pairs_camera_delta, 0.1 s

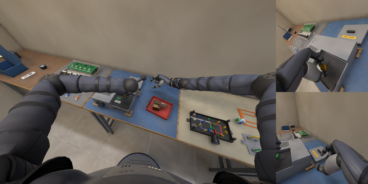R 106 -57 687, -71 44 55, -33 -90 29, 16, tips 15 25 125, 15 69 126, 7 43 74, -10 40 66, -21 39 60. L -88 25 629, 2 63 78, 66 58 -48, 17, tips 14 -31 124, 24 -63 126, 7 -62 125, -10 -43 55, -22 -42 51. Base. Head 4 50. Camera 631, 0 -64 -77

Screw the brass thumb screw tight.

R: position x=+6 y=+3 z=+5 rotation rx=+0.5 ry=-1.6 rz=-1.9 grip=+1 thumb thumb_x=+0 thumb_y=+0 thumb_z=+0 index index_x=+0 index_y=+0 index_z=+0 middle middle_x=+0 middle_y=+0 middle_z=+0 ring ring_x=+0 ring_y=+0 ring_z=+0 little little_x=+0 little_y=+0 little_z=+0 | L: position x=+9 y=+17 z=+14 rotation rx=-1.0 ry=-2.1 rz=-0.9 grip=-15 thumb thumb_x=+1 thumb_y=-16 thumb_z=-5 index index_x=-1 index_y=+6 index_z=-1 middle middle_x=+0 middle_y=+9 middle_z=-4 ring ring_x=+0 ring_y=+1 ring_z=+0 little little_x=+0 little_y=+0 little_z=+0 | base forward=+0 left=+0 turn_left=+0.0
